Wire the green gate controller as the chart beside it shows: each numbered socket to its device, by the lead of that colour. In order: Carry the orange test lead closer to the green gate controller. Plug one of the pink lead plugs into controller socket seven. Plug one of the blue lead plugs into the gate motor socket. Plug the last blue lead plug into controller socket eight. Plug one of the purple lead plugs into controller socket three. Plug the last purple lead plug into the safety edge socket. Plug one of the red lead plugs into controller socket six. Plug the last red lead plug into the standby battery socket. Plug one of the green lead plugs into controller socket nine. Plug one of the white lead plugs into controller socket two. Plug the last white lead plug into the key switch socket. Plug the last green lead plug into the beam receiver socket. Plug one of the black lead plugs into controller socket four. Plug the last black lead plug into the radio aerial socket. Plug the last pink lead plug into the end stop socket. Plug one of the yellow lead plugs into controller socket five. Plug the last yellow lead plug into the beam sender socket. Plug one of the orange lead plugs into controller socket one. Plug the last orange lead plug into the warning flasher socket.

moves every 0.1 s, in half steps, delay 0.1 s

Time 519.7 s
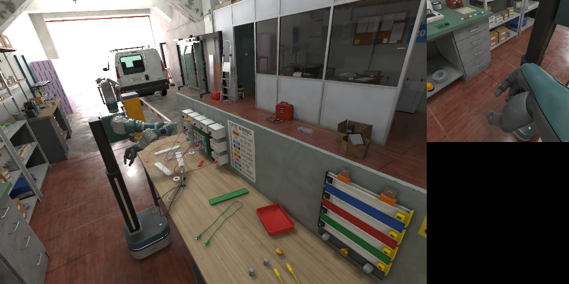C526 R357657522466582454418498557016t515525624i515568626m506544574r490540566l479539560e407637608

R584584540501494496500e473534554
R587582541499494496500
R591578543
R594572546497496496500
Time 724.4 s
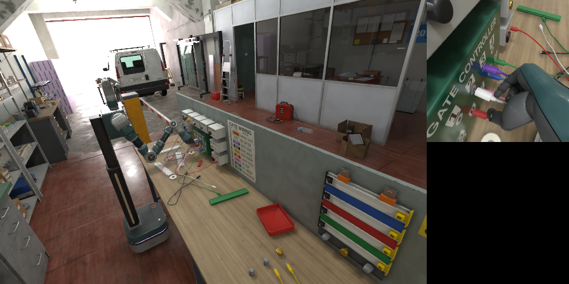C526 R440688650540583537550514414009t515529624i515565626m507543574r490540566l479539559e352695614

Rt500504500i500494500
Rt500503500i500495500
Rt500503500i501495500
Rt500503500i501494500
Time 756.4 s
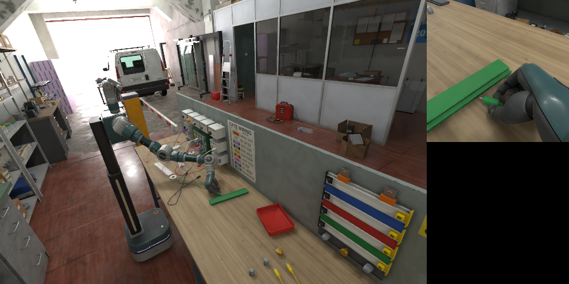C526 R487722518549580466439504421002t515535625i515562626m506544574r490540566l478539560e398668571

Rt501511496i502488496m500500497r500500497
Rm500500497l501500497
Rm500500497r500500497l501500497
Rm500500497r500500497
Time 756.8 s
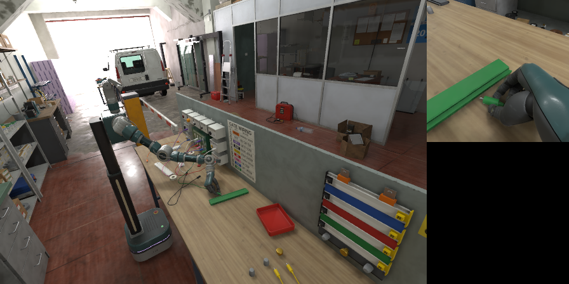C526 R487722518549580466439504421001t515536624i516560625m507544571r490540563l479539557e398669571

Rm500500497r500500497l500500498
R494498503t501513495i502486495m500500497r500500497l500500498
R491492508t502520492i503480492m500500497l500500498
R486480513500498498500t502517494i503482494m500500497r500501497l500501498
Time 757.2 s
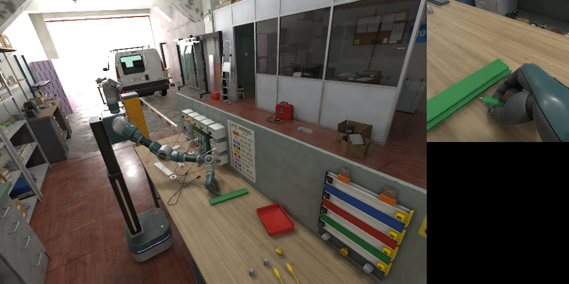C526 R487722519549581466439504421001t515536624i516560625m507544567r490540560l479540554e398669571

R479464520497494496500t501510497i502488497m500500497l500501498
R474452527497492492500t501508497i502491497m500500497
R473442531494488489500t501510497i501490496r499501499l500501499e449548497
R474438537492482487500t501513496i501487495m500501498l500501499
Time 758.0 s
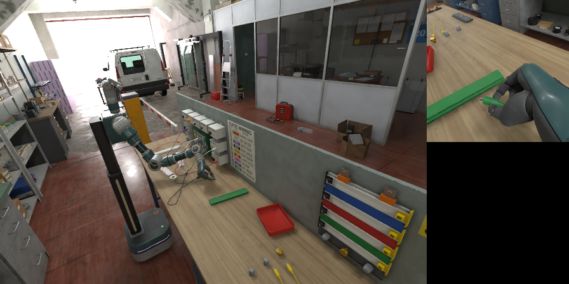C526 R479700533567569472458505409001t515536624i516560625m507545562r490542556l478542551e377687572

R475416555490466488500e458518479
R475416555493462493500t503520492e469510473
R476416557494458499500e479504471
R476416557494456503500e491498471
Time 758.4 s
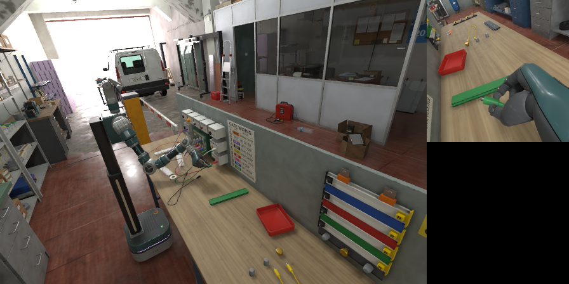C526 R474682545577562487483501401001t515537624i516560625m507545562r490543556l478542551e368692568

R476416559495456505500e503492471
R478416559495456507500e513486471
R480416558494456509500e526478473
R482418560494456511500e539472477
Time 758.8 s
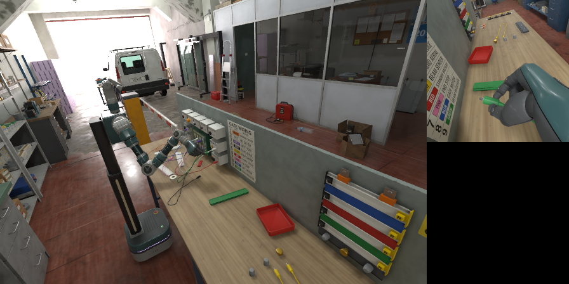C526 R469665558575565509515497401001t515537624i516560625m507545562r490543556l478542551e368691562

R489424565491456518500e560460485
R502430567490460524500e576448494
R522448565490470524500e581444508
R537468560491480520500e568450518
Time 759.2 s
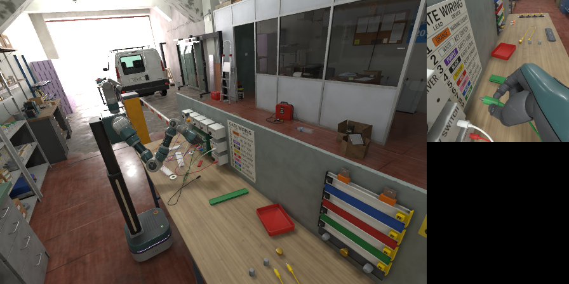C526 R468650572560576524543495410001t515537624i516560625m507545562r490543556l478542551e379683559

R538486544496488511500
R531494527
R514500512t502514495i503486495
Rt501508497i501491497
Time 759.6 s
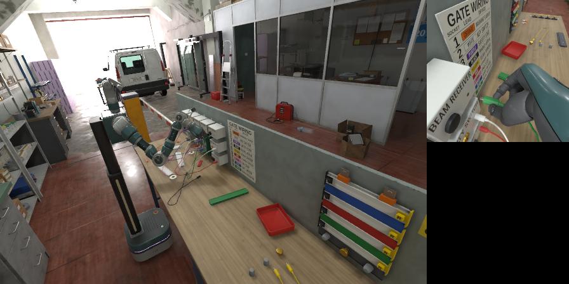C526 R476648580552581526550495414001t515537624i516560625m507545562r490543556l478542551e390675563

hold
hold
R498498502
hold
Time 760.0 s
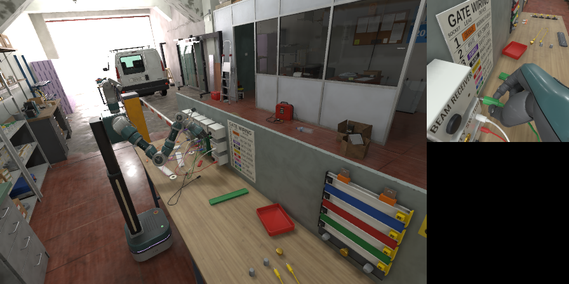C526 R476648580553581526550495414002t515535624i516560625m507545562r490543556l478542551e390675564

R503498504498502502500
R510500510497508505500
R515498514497510505500
R515498516
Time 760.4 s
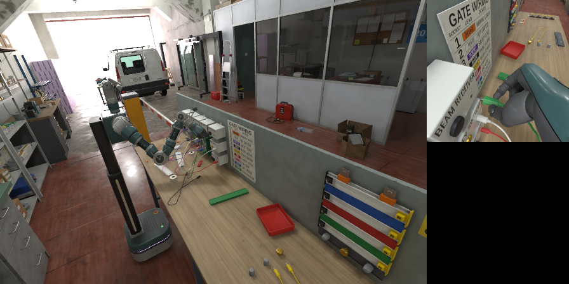C526 R478649581552582523547495412002t515535624i516560625m507545562r490543556l478542551e392674565

R510496510
R505498507
R505498503
R505498505
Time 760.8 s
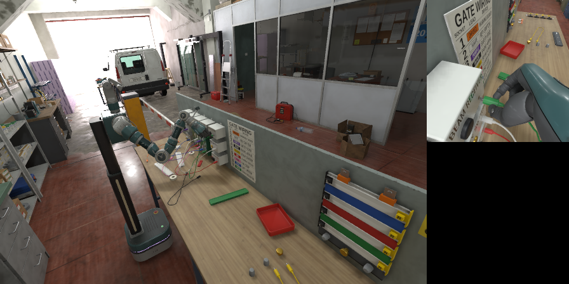C526 R480649583552583522546495411002t515535624i516560625m507545562r490543556l478542551e394672568

hold
R501498504
Rt502511497i502489497
Rt502510497i501490497
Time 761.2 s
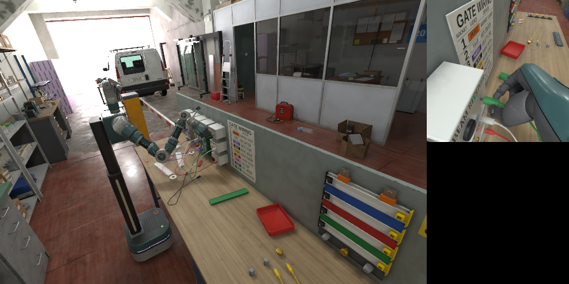C526 R481649583552583522546495411002t515536624i516560625m507545562r490543556l478542551e394672568

R501498504t503512496i502488496
Rt503514496i502486495
Rt504516495i503484494
R501500504t504518494i503482493
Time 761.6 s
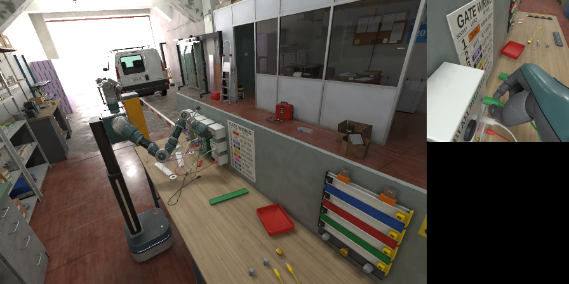C526 R481648583552583522546495411001t514536624i516560625m507545562r490543556l478542551e395672569

Rt504519493i504480492
hold
hold
hold
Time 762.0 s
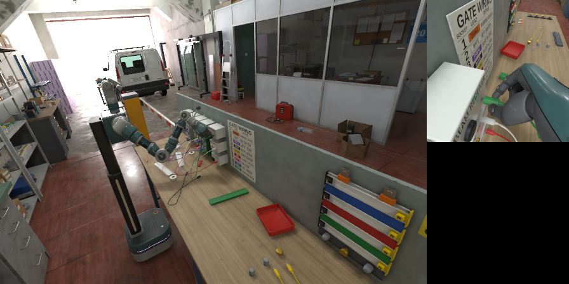C526 R482648583552583522546495411001t515537624i518560625m507545562r490543556l478542551e395672569

hold
hold
hold
hold
R501498506
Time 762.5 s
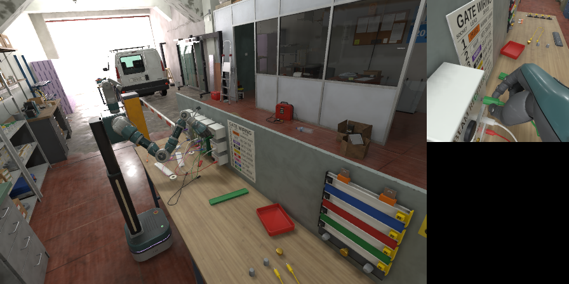C526 R482648583552583522545495411001t515537624i518560625m507545562r490543556l478542551e395671569

R503500508
R506500509t505518493
R506500511
hold
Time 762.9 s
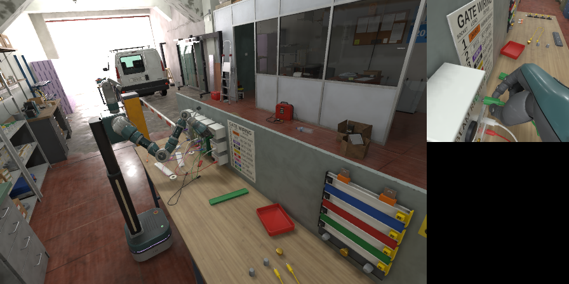C526 R482648583552583522545495411000t514537624i518560625m507545562r490543556l478542551e395671569

R504500509500498500500
hold
Rt507518493i501479491
hold
Rt505511497i501487496
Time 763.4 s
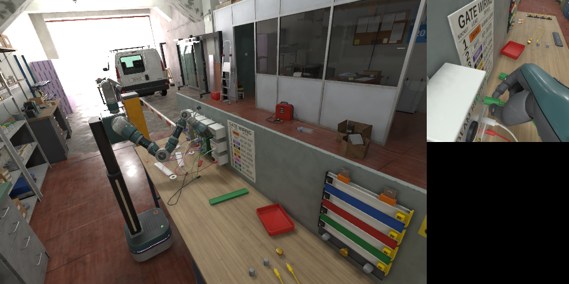C526 R482648584551583522545495411001t514537624i517560625m507545562r490543556l478542551e395671569

R501502506t501502500i502498500
R501502504t500500499i502501500
Rt500499500i502501500
R491502497498498502500t500498500i501502500
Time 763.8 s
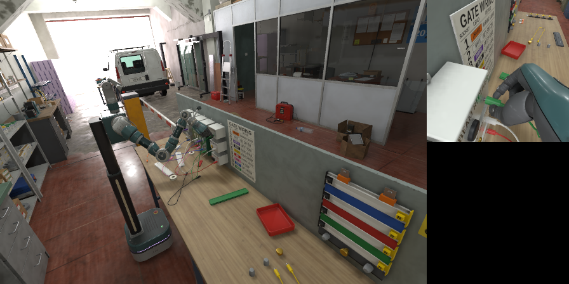C526 R483649585551583522546495411002t514536624i517562626m507545562r490543556l478542551e395671570

R476508488494494509500t500498500i501502500
R470516481490490514500t500497500i501503500
R479526485
R493526495t501496500i499500500m500499503r500498502l500499502e487510484
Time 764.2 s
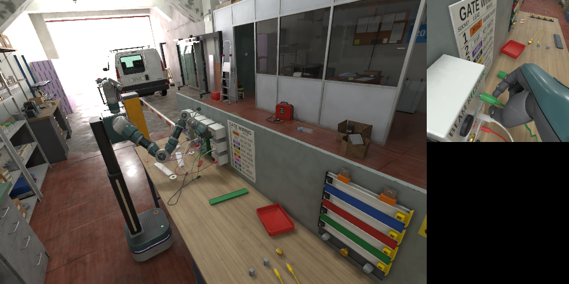C526 R480651583546586521550495413006t514534624i518565626m507545562r490543556l478542551e394672567

R498516502i498499499m500498507r500499504l500499503
Rt501497500i498499499m500499508r500497505l501497504
Ri498500500m500499507r500499506l501499505
Rm499500505
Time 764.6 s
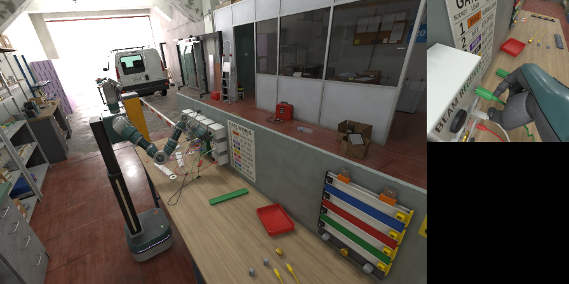C526 R479655582544587521551495414009t515530624i517565625m507543568r490541559l478540554e392673565

Rm499500502r500501503l500500503
Rt500501501i499498500m500500502r500500503l500500503
R496498501t500504501i500495500
Rt500504500i500494500
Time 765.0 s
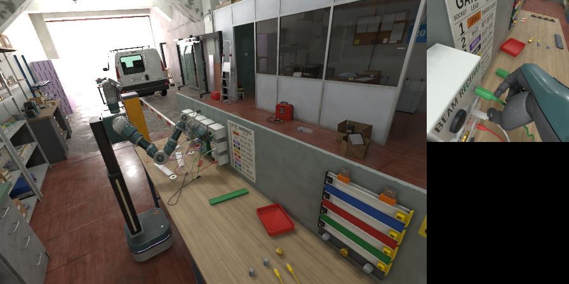C526 R479655582544587521551495414010t515529624i515565626m506543573r490541564l479539559e392673565

Rt500506500i501494500
Rt500506500i501494500
Ri501494500
Rt500505500i501494500
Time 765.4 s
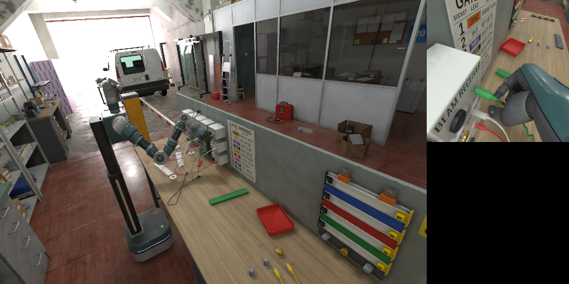C526 R479655582544587521551495414000t515535625i516558626m507543574r490540566l479539560e392673565

Rt500506500i501494500
Rt500503499i500497499
R493494497t501507497i501491497m500500499r500500499l500500499
R491488494498502500500m500500497r500500497l500500497
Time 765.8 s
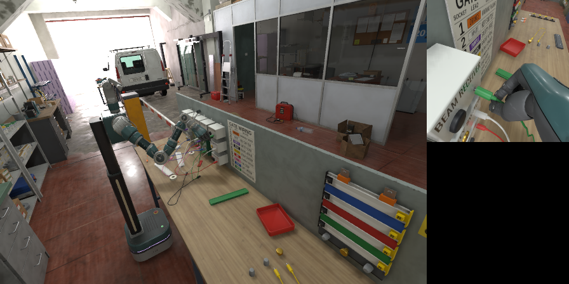C526 R479655582544587521551495414000t515540625i517552626m507543574r490540566l479539560e392673565

R493486495t501515495i502487495
R498488500t502521493i503483493m500500497r500500497l501500497
R503492504m500500497r500500497l501501498
R505496505t502521493m500500497l501501498
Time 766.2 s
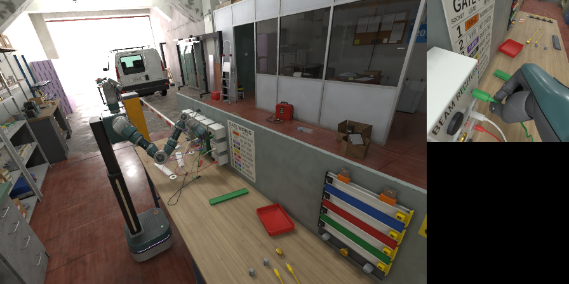C526 R478653581544587520550494413000t514540625i517549625m507543571r490540563l479539557e393672565

R507500507i503483492m500500497r500500497l500501498
R508502509m500500497l500500498
R508502509t504521493i503482492m500500497r500501497l500500498
R507500507t504518493i503483492m500500497l500501498
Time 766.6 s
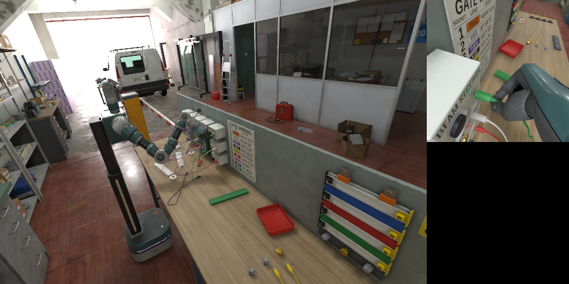C526 R480653581544587519550494413000t513541625i517550625m507543567r490540559l479541554e394672565

R505498505t504519493i503481492l500501498
R505498507m500501498r499501498
Rt504519493i503480491l500501499
R502500510m500501499r499501499
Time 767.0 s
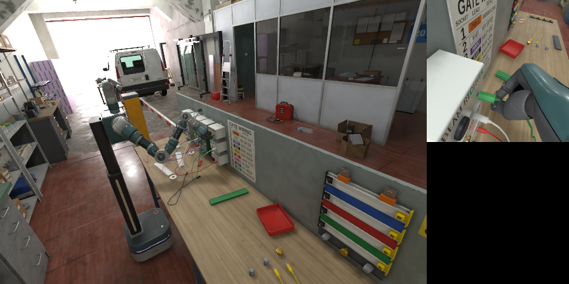C526 R481653581544587519549494413000t513543625i518551626m507544564r490541557l478541552e395671566

Rm500501499r500502499
hold
hold
R506502513500498500500
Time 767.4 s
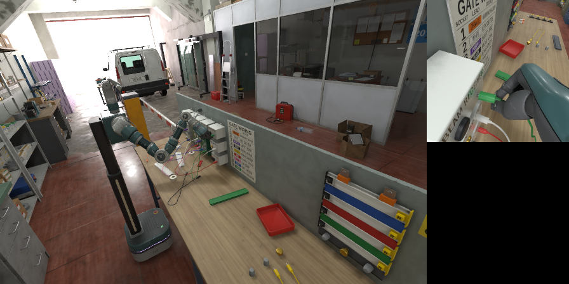C526 R481653582545587519549494413000t513543624i517551626m507545562r490543556l478542551e395671566

R511504518
R512506520
R509506517500498500500
R509504515
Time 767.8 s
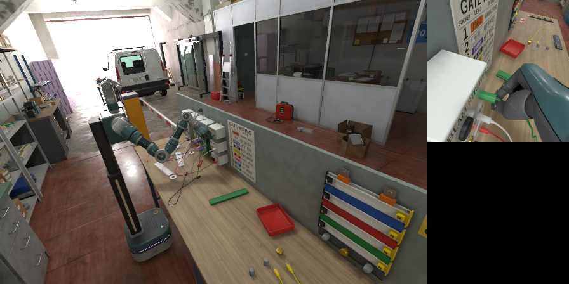C526 R482653583545587519549494413000t512543624i517552626m507545562r490543556l478542551e395671567

hold
hold
R504502511
R502502510t504513494i502484493m500500502r500499501l501499501
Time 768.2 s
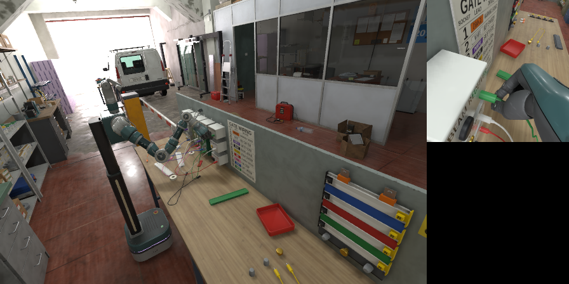C526 R482653583545587520549494413000t512543624i517552626m507545562r490543556l478542551e395671568

R502502510t503499498i500499498m500499506r500497503l501498503
R502500510t502486500i498511500m500497509r500498505l501498505
R498484511t501482501i495516500m500499508r500498509l501498507
R490468502t501486501i497516500m500500506l500499505
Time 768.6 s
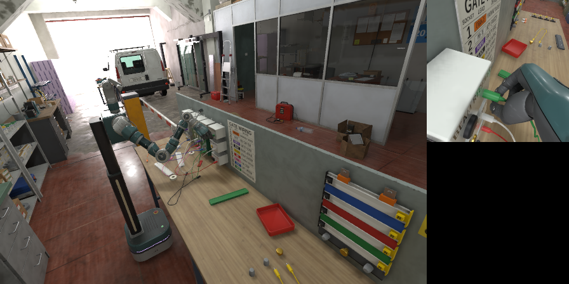C526 R483654585544587520550495414000t515537624i518557625m507543570r490541560l479540555e395671568

R477454488i497508499l500499503
R468450477i498502500
R459452475i499499500
R457458477
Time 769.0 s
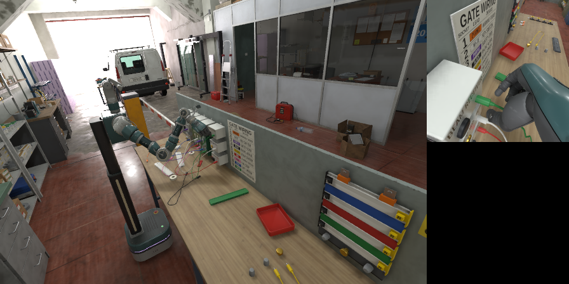C526 R478645581545587520550494414014t515527624i515569625m507543574r490540566l479539559e397668567

R462466482
R474474488e503498506
R485486495e503502516
hold
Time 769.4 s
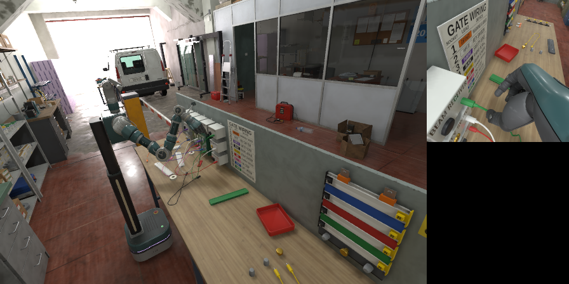C526 R472638577545587520550494414014t515526624i515568625m507543574r490540566l479539559e398667565

R496498501
hold
hold
hold
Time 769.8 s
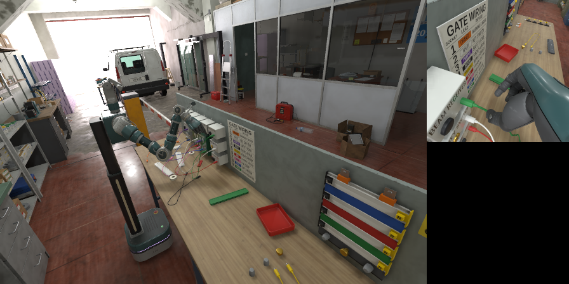C526 R472638577544587520550494414014t515526624i515568625m507543574r490540566l479539559e398667567

R483498485498494490500t500499500i500501500
R469498463498490478500
R450496438496486466500
R441490419495484462500t500499500
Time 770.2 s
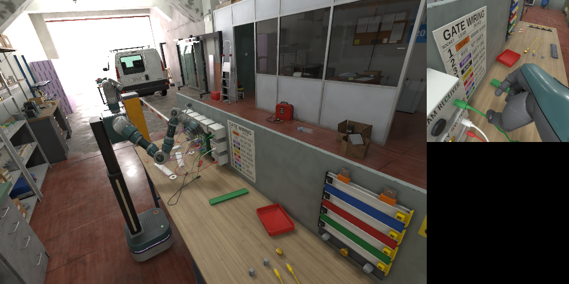C526 R468638572552583522553488416015t515525624i515569625m507543574r490540566l479539559e394671563

R440484403495488474500
R447488396498494488500
R451518407502496500500
R450554424503494508500
